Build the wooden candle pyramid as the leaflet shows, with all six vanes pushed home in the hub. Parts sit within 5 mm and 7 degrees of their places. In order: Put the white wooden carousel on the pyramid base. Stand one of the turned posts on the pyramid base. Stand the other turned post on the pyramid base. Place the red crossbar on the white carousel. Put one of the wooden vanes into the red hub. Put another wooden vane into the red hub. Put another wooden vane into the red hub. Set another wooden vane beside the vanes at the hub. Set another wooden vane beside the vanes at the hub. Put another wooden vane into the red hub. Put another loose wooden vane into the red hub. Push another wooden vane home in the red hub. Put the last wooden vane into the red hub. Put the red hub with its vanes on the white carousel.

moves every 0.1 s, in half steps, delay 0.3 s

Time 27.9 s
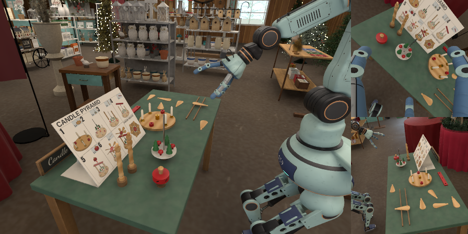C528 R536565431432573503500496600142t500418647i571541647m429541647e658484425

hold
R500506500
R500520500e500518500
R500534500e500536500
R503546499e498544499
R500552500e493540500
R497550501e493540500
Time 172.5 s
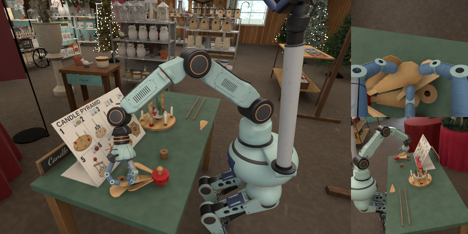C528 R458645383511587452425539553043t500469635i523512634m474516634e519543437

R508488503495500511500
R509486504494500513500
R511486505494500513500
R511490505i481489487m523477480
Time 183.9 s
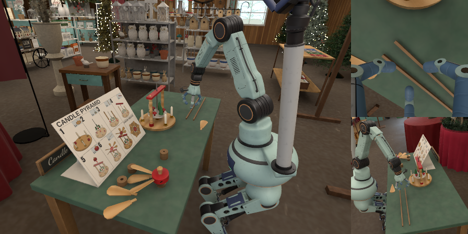C528 R531639549492600501509500600053t500465636i530517636m470517636e559517489

R500524500501500498500
hold
hold
hold
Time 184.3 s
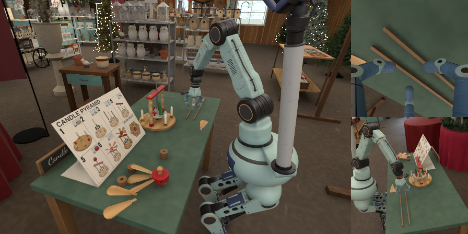C528 R534645554499600500513500599053t500465636i530517636m470517636e556521496

R506496492500492500500
R512492479500482500500
R519492467500472500500
R522496459500466500500
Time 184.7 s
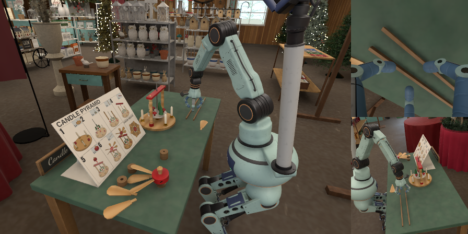C528 R534646553500600500513500599053t500465636i530517636m470517636e556522496

R523498458500462500500
R524498456500462500500
R524498456498462499500
R523496455498462499500
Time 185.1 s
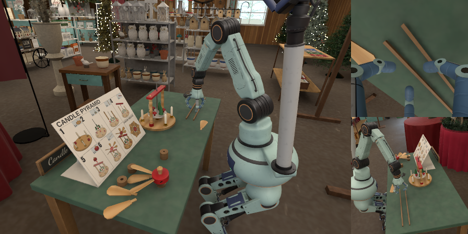C528 R538645547500600501494499600053t500465636i530517636m470517636e558518491

R523498455500462500500
R524498456500462500500
R524498456499462497500
R523500458499466497500
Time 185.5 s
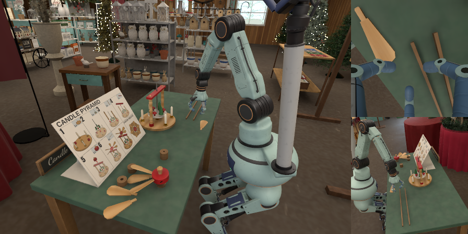C528 R543645537500600500465500594053t500465636i530517636m470517636e561515485

R519508467498474499500
R512516479500482500500
R506526492
R501530498
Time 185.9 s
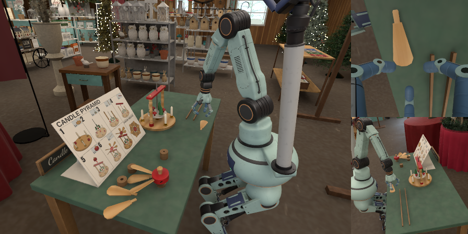C528 R548644528500600501440500580053t500465636i530517636m470517636e564511479

R500520500
hold
hold
R499516497498500499500
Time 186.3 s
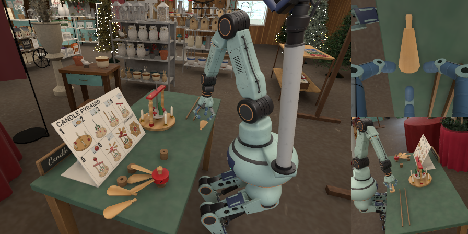C528 R550649525500600501434500575053t500465636i530517636m470517636e562513481

R499532497
R501534498498498499500
R501528498t500502498i498499497m502499497
R500518500t500503498i497498499m503499499
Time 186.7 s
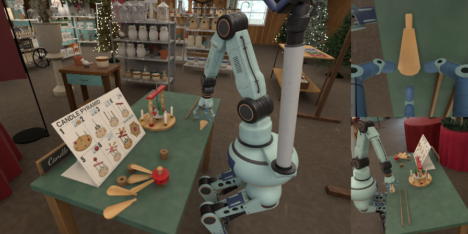C528 R550651525500600500434500575053t500465636i530517636m470517636e561514483

R498510499t500507497i491495497m509495497
R498504499t500501498i499500500m501500500
Rt500501500i496498498m504498498
hold
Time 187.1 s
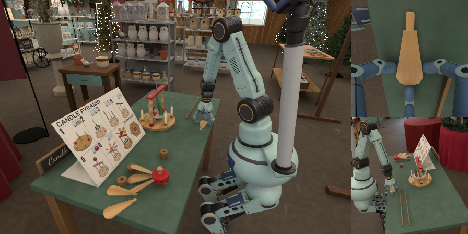C528 R550657525501600499434501575051t500466635i529517634m471517634e558517488

Rt500503498i495497497m505497497
Rt500504497
hold
Ri495496497
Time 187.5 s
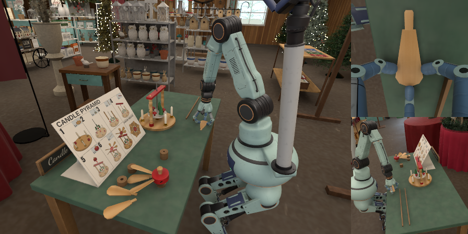C528 R550658525501600499434501575045t500468634i526515633m474515633e558517488

Rt500505497i494496497m505497498
Rt500506497i493495496
R500498500t500507497m506496497
R502478501i492494496m507496497
R498458499
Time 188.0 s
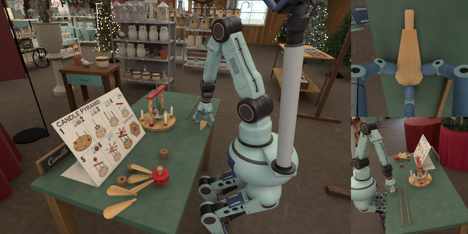C528 R550658524501600500434501575045t500468633i526515633m475515632e558517488

R482454483497490501500t500508496i491493495m508495496
R463460466494480498500t500509496i490492494m509495496
R446472452493472496500
R437484443492466497500t500510495i489491493m510494495
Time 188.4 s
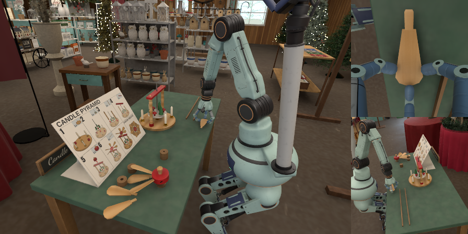C528 R550653525501600500434501575044t500468633i526516633m475514632e560514484

R433488438491464499500t500511495i488490493m511493494
R432490436491462499500
R433490434491462499500t500512494i487489491m513493493
R435490435490464501500
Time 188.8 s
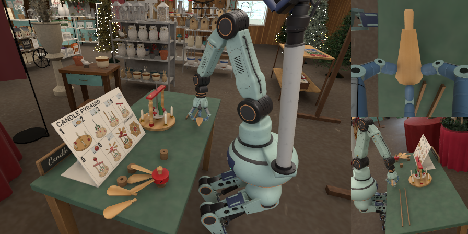C528 R539647515503600496420505560044t500468633i526516633m475514632e560512475

R438490435490464501500t500513493i485489490m514492492
R437490432490462501500
R438490430489462502500t500514493i484488490m515491492
R440490431489464502500t500515492i483487489m516491491
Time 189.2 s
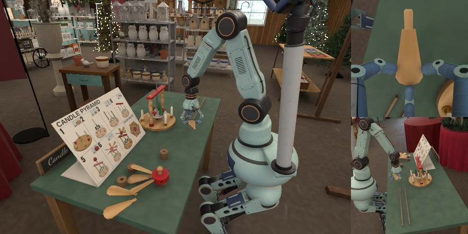C528 R525645501506599491407509536044t500468633i526515633m475514632e558512470

R443490431489464502500
R444490429489464502500t500516492i482486488m517490490
R445490427486464503500
R447490428486464503500t500517491i481485487m518489489
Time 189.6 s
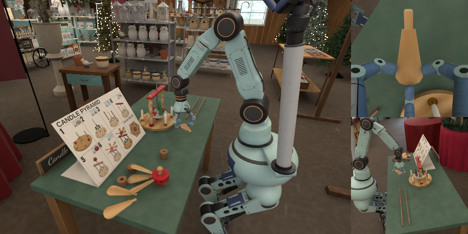C528 R512642486509599487401510508044t500468633i526515633m475514632e554513467

R448490427488464504500t500518490i479485485
R449490425488466504500m518489488
R450490423487466506500i478484484m519489488
R453490426487464506500t500519489i477484483m520488487
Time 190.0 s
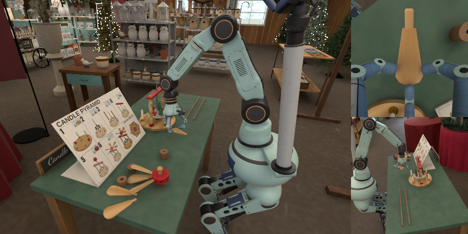C528 R502640472512598482402509483044t500468633i526515633m476514632e549515464

R454490424487464506500
R456490422487466506500t500520488i476483482m521488486
R456490422486466507500
R458490422486466507500t500521487i475483480m522487484
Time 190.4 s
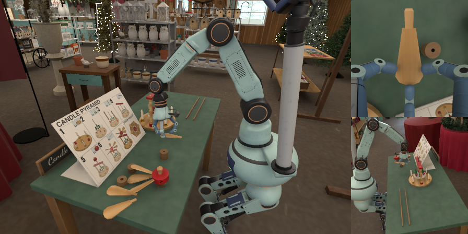C528 R490637453515596477411503454044t500468633i526515633m476514632e544518460

R459490420486466507500
R462490420486466507500t500522486i474482479m523486483
R463490418486466507500
R463490418486466507500
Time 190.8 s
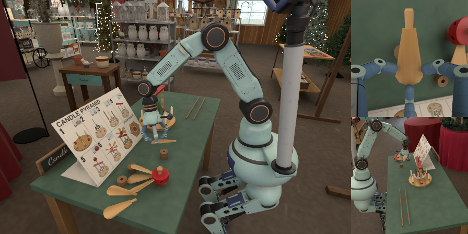C528 R482635438518595473424495435044t500468633i526515633m476514632e538522455

R464492416484466509500
R467492416484468509500
R469494417484468509500
R470496415483468511500
